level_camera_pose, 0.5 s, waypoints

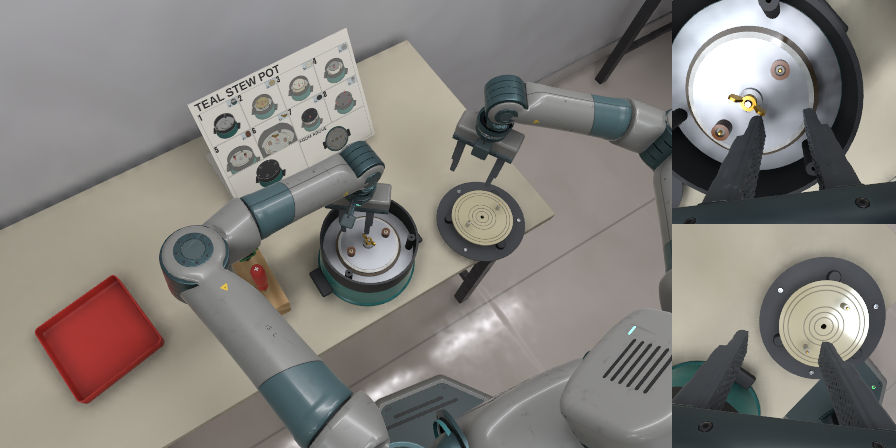R 304 1045 616, 0 100 0, 87 0 -49, 72. L 42 1090 503, 0 100 -1, -99 0 11, 40. Base. Camera 1227, 0 91 42, 100 0 0
R576761404500600500587500451072 L510773376500600499401500511040 B500500500

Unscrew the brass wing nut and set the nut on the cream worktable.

L508772365500600500403500526039
